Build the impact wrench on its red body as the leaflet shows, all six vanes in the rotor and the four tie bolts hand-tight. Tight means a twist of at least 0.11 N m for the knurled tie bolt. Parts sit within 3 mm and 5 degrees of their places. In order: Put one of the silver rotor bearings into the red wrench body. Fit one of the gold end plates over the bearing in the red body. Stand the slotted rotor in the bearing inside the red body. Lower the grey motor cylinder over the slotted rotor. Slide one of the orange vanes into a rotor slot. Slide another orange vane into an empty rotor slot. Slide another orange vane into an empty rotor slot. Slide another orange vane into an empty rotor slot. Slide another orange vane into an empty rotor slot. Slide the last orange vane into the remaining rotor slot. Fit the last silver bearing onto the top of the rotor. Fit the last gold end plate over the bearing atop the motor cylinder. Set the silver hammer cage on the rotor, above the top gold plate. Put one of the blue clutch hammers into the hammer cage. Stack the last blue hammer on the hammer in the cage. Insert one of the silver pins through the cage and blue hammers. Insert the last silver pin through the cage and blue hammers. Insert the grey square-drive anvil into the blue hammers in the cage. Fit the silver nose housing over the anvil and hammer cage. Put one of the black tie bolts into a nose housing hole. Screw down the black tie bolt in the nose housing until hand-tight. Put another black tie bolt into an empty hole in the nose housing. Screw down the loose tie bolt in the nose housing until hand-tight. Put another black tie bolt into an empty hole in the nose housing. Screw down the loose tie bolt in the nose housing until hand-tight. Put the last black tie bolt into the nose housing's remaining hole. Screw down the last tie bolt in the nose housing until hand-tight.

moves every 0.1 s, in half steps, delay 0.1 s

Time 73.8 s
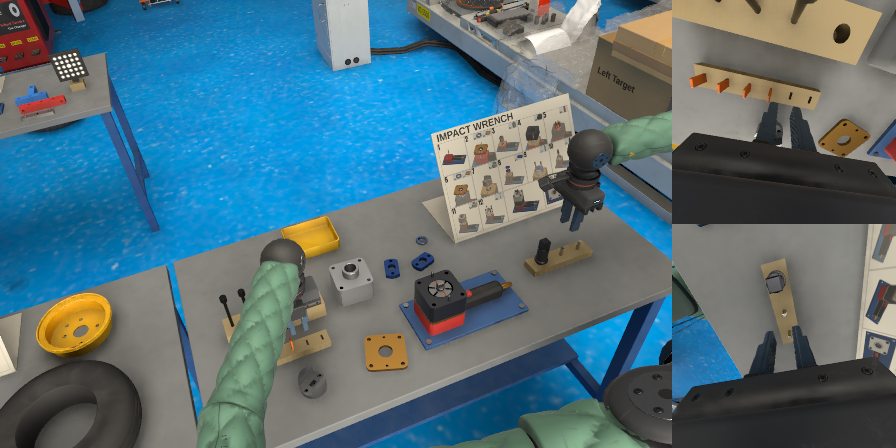C542 R620728489500600500464500593024e745671508 L457741429501600500593500536018e453676303

hold
hold
hold
hold
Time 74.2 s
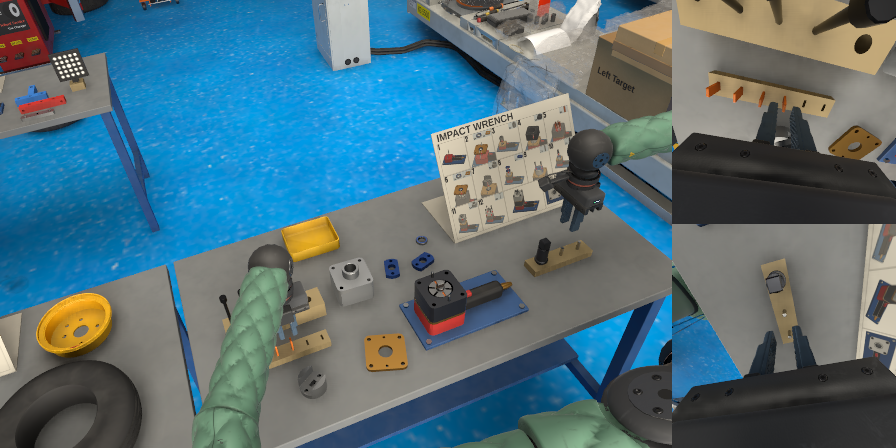C542 R620728489500600500464500593024e745671508 L452742429500600500593500536018e453676302

hold
L504496500
L505494502
hold
hold
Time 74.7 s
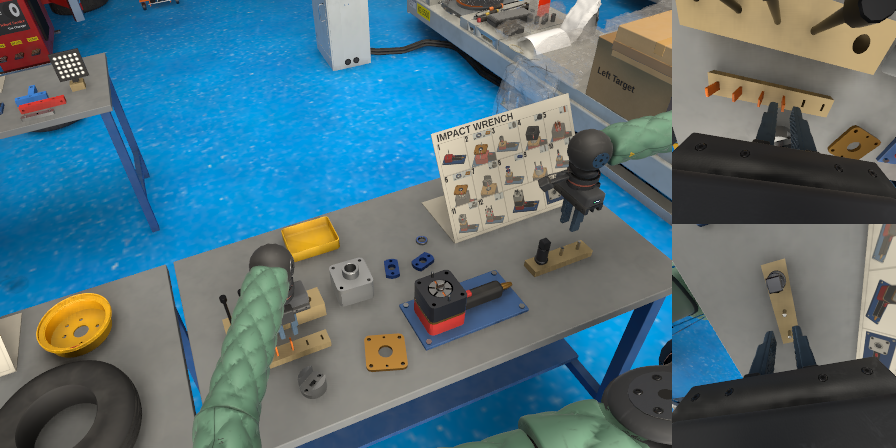C542 R620728489500600500464500593024e745671508 L452742429500600500593500536018e453676303

hold
L504510498
L503524496
L501526497
L502518499
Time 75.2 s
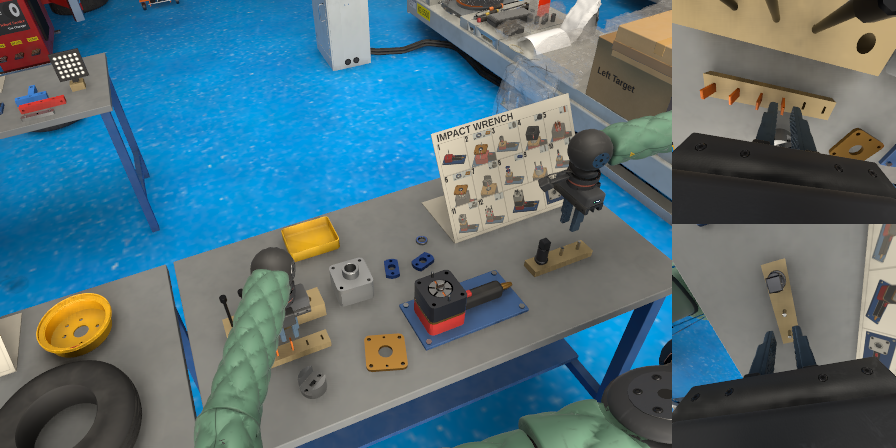C542 R620728489500600500464500593024e745671508 L453745429500600500593500536018e453677303

hold
L504500498
L504496498503500501482
hold
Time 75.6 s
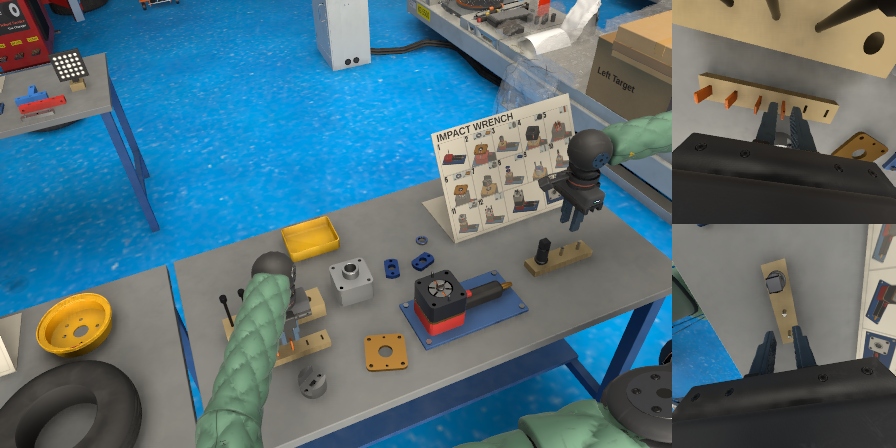C542 R620728489500600500464500593024e745671508 L453747429500600500593500536018e453678303

L502496499
hold
L502492499
L502472499
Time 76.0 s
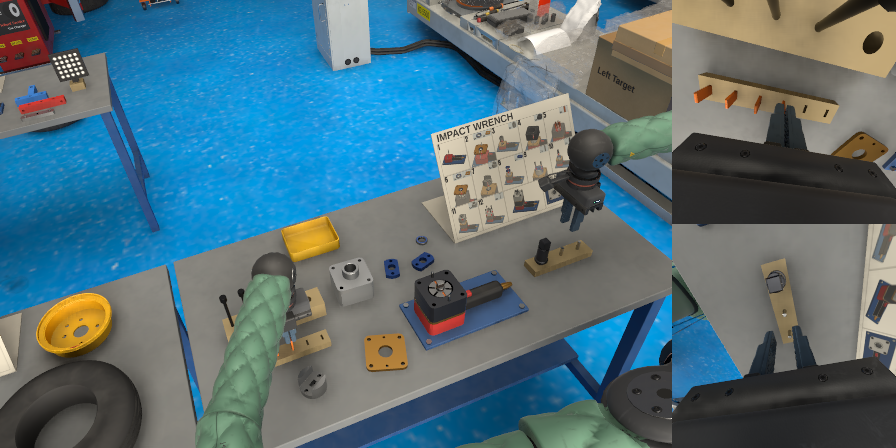C542 R620728489500600500464500593024e745671508 L453747429500600501593500536002e453678302

L502452499
L509446500500502500500
L520454504500504500500
L545458510500514500500
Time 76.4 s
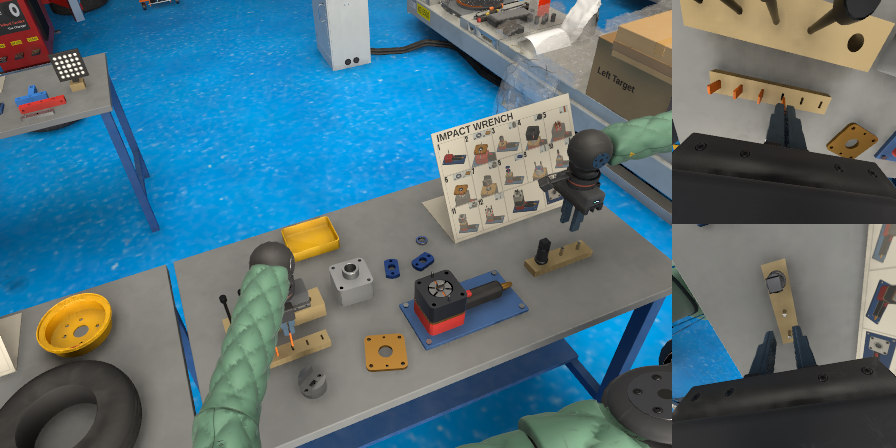C542 R620728489500600500464500593024e745671508 L453739429500600501594500535002e453676302

L569458518498522501500
L591458523498530501500e494498543
L601460525500534500500
L603460524500534500500
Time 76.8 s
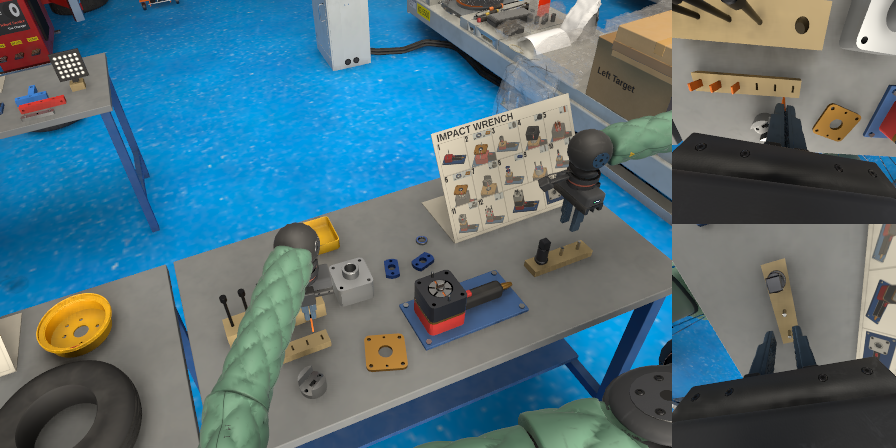C542 R620728489500600500464500593024e745671508 L468731433499600501598501519002e452675306

L605464525499534498500
L606466527499534498500
L606468527500534500500e498506570
L608466526500536500500e500502578
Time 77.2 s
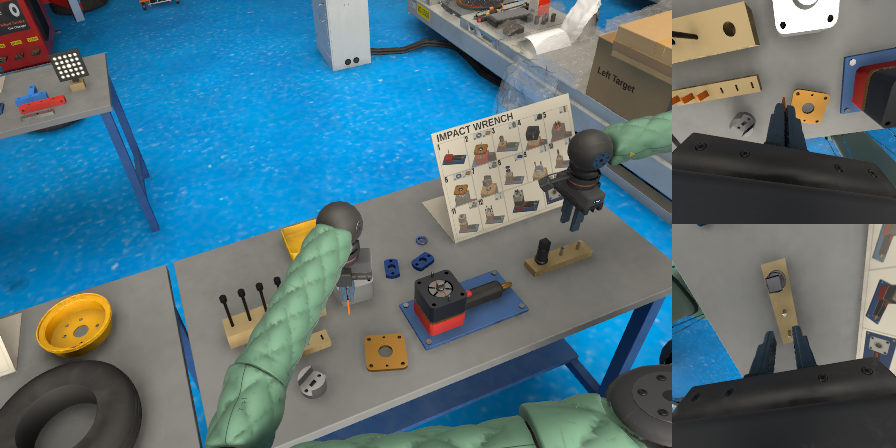C542 R620728489500600500464500593024e745671508 L490724438500600500600500494002e452676316

L605468525500536500500e502506579
L605470525500534500500e506508586
L608470526500536500500e509506591
L605474525500536500500e511504592
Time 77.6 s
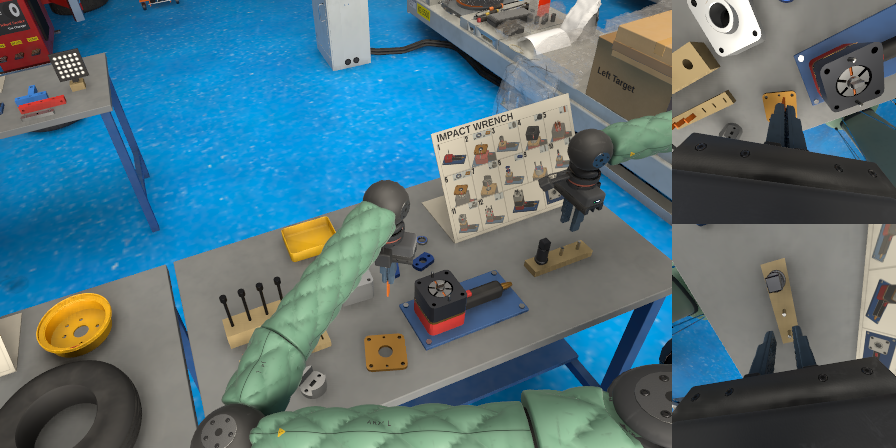C542 R620728489500600500464500593024e745670508 L512718444499600501595501468002e452676332

L605476525500536500500
L603482524499534498500
L593488522499530498500
L570500517500524500500
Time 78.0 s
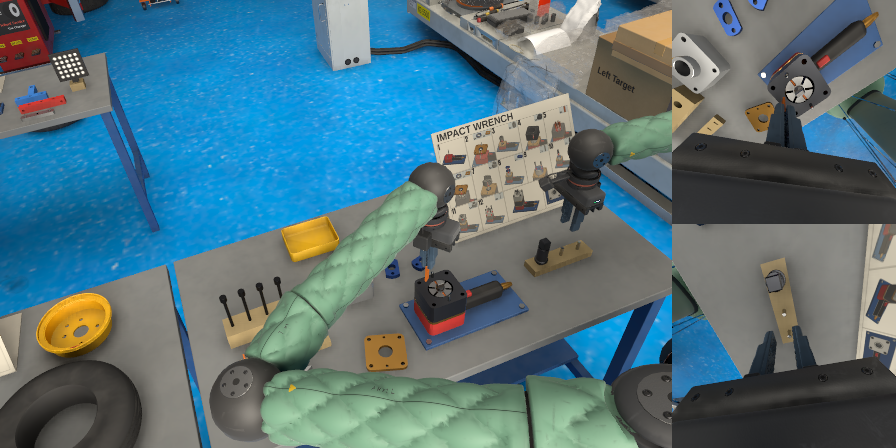C542 R621728489500600500464500593024e745671508 L534714450500600500584500445002e455676350

L546510509502516499500
L521508501
L505502497
L499498498500500500500
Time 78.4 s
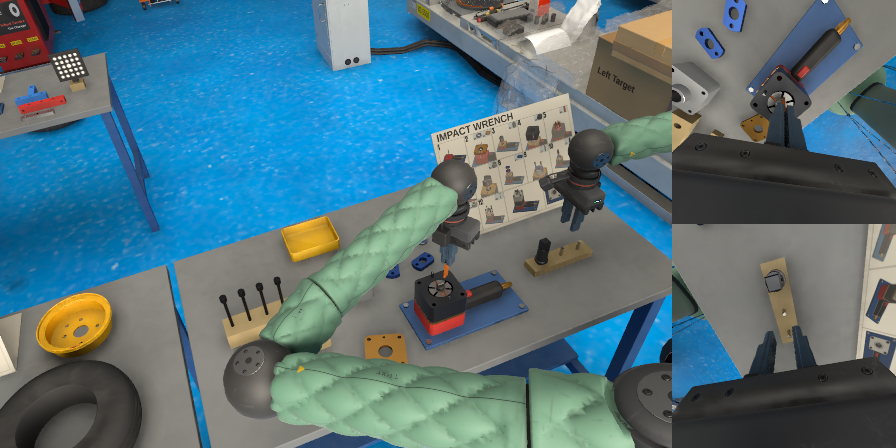C542 R621728489500600500464500593024e745671508 L542715452500600501578500437002e458678360

L499498498
L499500498
L497508499
L495516498499500498500
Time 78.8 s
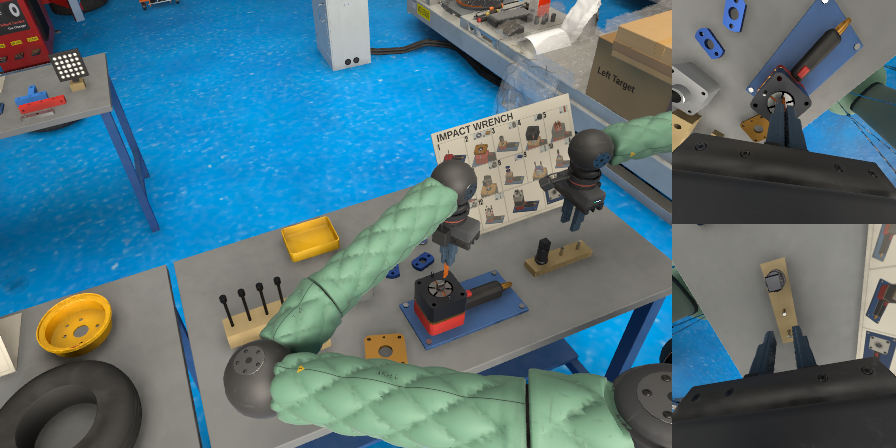C542 R621728489500600500464500593024e745671508 L542716452500600500578500437002e458678360

L496522497
L498524496
L501520497
L499516498
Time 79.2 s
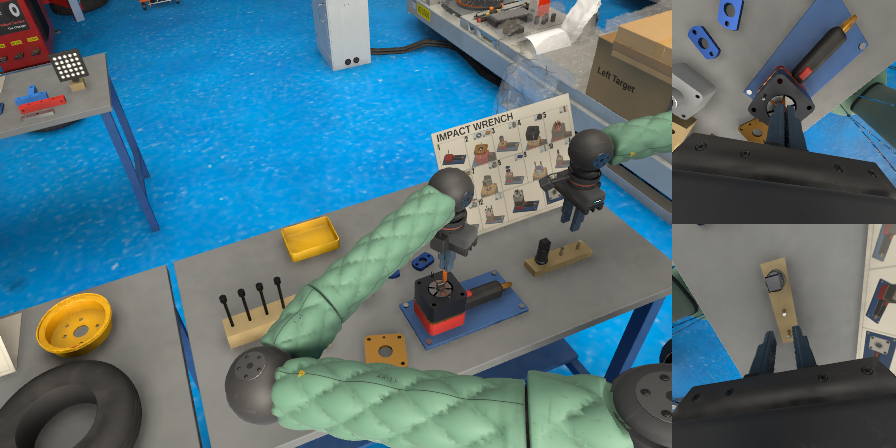C542 R621728489500600500464500593024e745671508 L542721452501600500578499437002e458681359

L499522498
L499530498
L501536497
L501534497
